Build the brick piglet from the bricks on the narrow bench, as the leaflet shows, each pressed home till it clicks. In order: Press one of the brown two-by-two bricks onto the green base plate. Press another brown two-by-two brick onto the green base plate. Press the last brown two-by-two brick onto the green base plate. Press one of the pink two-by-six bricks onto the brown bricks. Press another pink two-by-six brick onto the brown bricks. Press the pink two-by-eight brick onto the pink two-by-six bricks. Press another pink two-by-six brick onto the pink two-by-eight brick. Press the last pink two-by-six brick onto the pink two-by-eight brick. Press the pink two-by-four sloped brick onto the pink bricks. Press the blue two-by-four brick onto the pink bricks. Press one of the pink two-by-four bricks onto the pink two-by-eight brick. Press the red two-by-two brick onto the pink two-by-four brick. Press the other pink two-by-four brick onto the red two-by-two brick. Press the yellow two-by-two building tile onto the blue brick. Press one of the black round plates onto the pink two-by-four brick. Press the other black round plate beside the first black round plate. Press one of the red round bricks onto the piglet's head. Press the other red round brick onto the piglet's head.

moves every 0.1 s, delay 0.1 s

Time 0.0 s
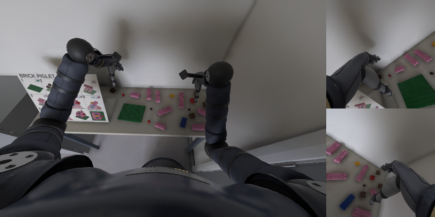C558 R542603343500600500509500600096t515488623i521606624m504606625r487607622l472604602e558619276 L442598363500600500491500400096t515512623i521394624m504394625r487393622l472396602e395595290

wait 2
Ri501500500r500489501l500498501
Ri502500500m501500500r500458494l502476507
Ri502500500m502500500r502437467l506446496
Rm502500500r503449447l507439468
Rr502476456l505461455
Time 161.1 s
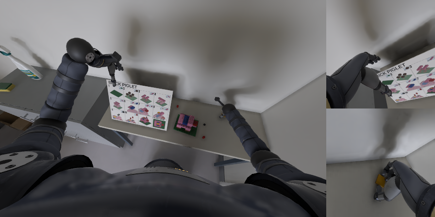C558 R620686352500600501587499550020t517522606i517571607m506543574r490540566l478539559e600614261 L442598362500600500491500400096t515512623i521394624m504394625r487393622l472396602e395595290

Rt500502500i500496500
Ri500496501
Rt499496500i500496501
Rt500499500i500500501
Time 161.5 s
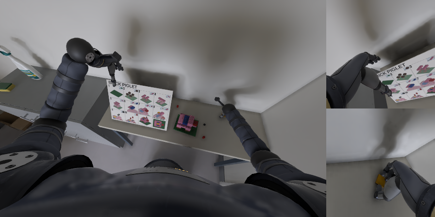C558 R620686352500600501587499550019t516521606i517566608m506543574r490540566l478539559e600614261 L442597362500600500491500400096t515512623i521394624m504394625r487393622l472396602e395595290

Rt500503499i500499499m500500499r500500499l501500499
Rt501506499i501497499m500500497r500500497l501500497
hold
Rm500500497r500500497l501500497
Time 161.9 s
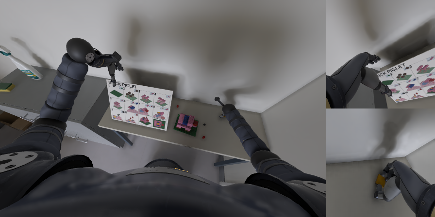C558 R620686352500600501587499550016t517524606i518567607m506543572r490540563l479539557e600614261 L442597362500600500491500400096t515512623i521394624m504394625r487393622l472396602e395595290

Ri500496499m500500497r500500497l500500498
Rt500503499m500500497l500500498
Rm500500497r500500497l500500498
R500500500
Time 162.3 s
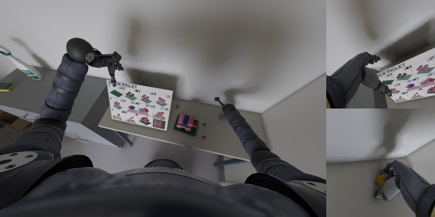C558 R620686352500600501587500550015t517525607i517567608m506544568r490540560l479539555e600614261 L442597362500600500491500400096t515512623i521394624m504394625r487393622l472396602e395595290

R500497500m500500497r500501498l500501498
R500493500
R500488500
R498484500t499502499m500501499r499501499l500501499
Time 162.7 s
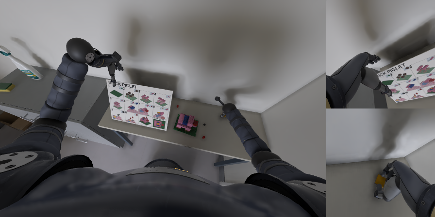C558 R620683352500600501587500550015t517525607i517567608m506544565r491541559l479540553e601613260 L442598362500600500491500400096t515512623i521394624m504394625r487393622l472396602e395595290

R492476498500498500500
R484468496500495500500e513495488
R473465493500492500500e513495486
R462467490500490500500e509497486
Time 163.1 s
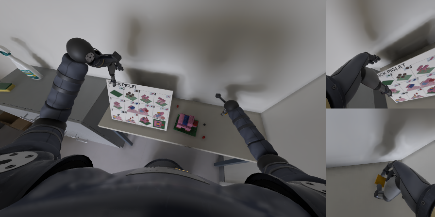C558 R611669350500600501582499557015t517525607i517567608m506544565r490542558l478541552e605612256 L442598362500600500491500400096t515512623i521394624m504394625r487393622l472396602e395595290

R452472488500488500500
R446476487499486500500
R442481486499485500500
R440484486499485501500
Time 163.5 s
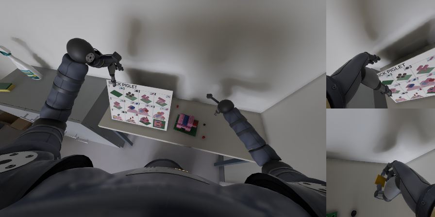C558 R588660344501600501568499573015t517525607i517567608m506544565r490542558l478541552e605613251 L442598362500600500491500400096t515512623i521394624m504394625r487393622l472396602e395595290

R439488486500485501500e491507500
R440491486500485500500e489507502
R439495485499486500500e484509504
R440497486499486501500
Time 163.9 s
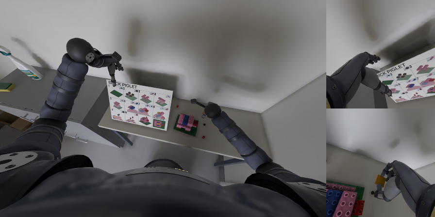C558 R565656338501600501554499584015t517525607i517567608m506544565r490542558l478541552e600617252 L442598362500600500491500400096t515512623i521394624m504394625r487393622l472396602e395595290

R445499487500487501500
R452501488500488500500
R462504490500490500500
R472504493500493500500
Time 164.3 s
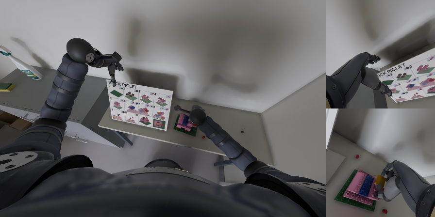C558 R542657333500600501536499593015t517525607i517567608m506544565r490542558l478541552e592621253 L442598362500600500491500400096t515512623i521394624m504394625r487393622l472396602e395595290

R484503496
R495501499500499501500
hold
R501500500
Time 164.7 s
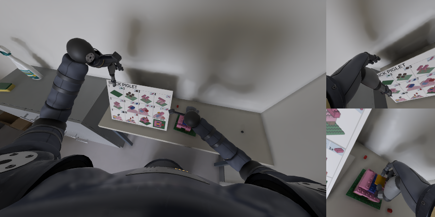C558 R540657332500600501535499594015t517525607i517567608m506544565r490542558l478541552e590622253 L442598362500600500491500400096t515512623i521394624m504394625r487393622l472396602e395595290

hold
hold
R500508500500501500500e501499501
R500514500500502500500
R502514500
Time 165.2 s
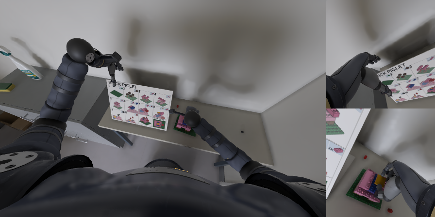C558 R540660332500600501536500593015t517525607i517567608m506544565r490542558l478541552e590622253 L442598362500600500491500400096t515512623i521394624m504394625r487393622l472396602e395595290

R502510499
R501507499
R500504499
R500503499
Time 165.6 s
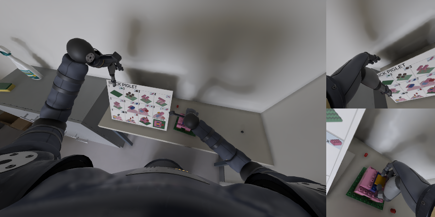C558 R540663332500600501536499593015t517525607i517567608m506544565r490542558l478541552e590622252 L442598362500600500491500400096t515512623i521394624m504394625r487393622l472396602e395595290

R500503500
hold
hold
hold
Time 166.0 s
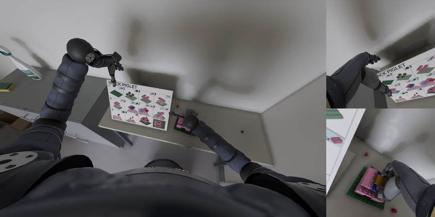C558 R540664332500600501537499593016t517525607i517567608m506544565r490542558l478541552e590622252 L442598362500600500491500400096t515512623i521394624m504394625r487393622l472396602e395595290

Rt499501499i500498499
R500500500t500501500i500499500
Rt500498500i500502500
Rt500497500i500503500
Rt499495500i499504500
R500499500i499505500m500500502r500500502l500500501
R500495500t500498500m500499505l500499504
R500491500t501505500i501495500m500499509r500499508l501498507
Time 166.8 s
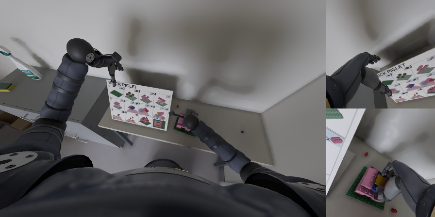C558 R540663332500600501536499593023t516520607i516573608m506544567r490541559l478541553e590622252 L442598362500600500491500400096t515512623i521394624m504394625r487393622l472396602e395595290

R501493499t502512500i502488500
R501497499499500500500t501512500
R501500499
Rt500497499i500498498
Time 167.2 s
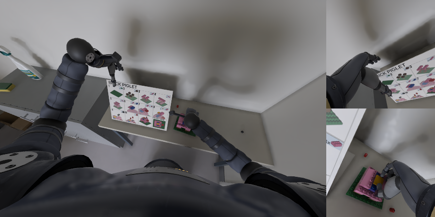C558 R540661332500600500536500593007t517531607i518562608m506543574r490541566l479539559e590622252 L442598362500600500491500400096t515512623i521394624m504394625r487393622l472396602e395595290

Rt500503496i501491495m500500498r500500498l500500498
Rt500499500i500499500m500500501r500499500l500500501
Rt500502501m500500501r500500501l500500501
Rt501500500i500501501m500500501r500500501
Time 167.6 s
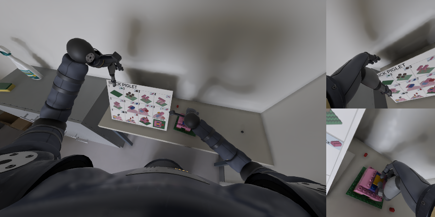C558 R540662332500600500536500593004t517532606i519559607m506543574r490540566l478539559e590622252 L442598362500600500491500400096t515512623i521394624m504394625r487393622l472396602e395595290

R500502500t501509496i501492496m500500497r500501498l500501498
R500505500t500501500i500501500m500501500r501500500l501500500
R500506499m500500501r500500501
R500506499
